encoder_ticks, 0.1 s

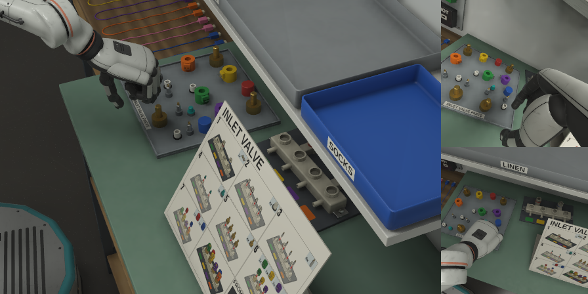R joints 28 -5 109 14 56 -55, 561 -151 146, 0 10 -99, 100 -1 0, 31, tips 22 29 177, 22 100 178, 8 62 105, -14 57 94, -30 56 84. Torso joints 320. Base. Camera 508 -1412 1130, 14 72 -68, 98 -21 -3
2371,1992,3289,2207,2682,1422,31,22,29,177,22,100,178,8,62,105,-14,57,94,-30,56,84,320,0,0,2048

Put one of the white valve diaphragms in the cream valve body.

2352,2016,3282,2241,2664,1431,23,22,32,176,21,95,177,8,62,105,-14,57,93,-30,56,84,320,0,0,2048
